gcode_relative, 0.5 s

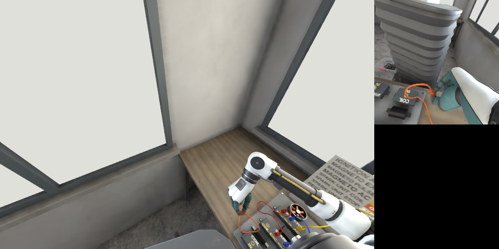R 200 -290 126, -42 -5 -91, -9 100 -1, 0, tips 15 36 124, 16 57 125, 6 45 63, -10 43 56, -22 42 51. Base. Camera 91 -27 737, 75 -20 -63, -25 -97 0

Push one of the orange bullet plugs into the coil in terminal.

G91 G1 X-68.0 Y-12.2 Z-22.2 A-0.2 B8.5 C1.0 S0.0
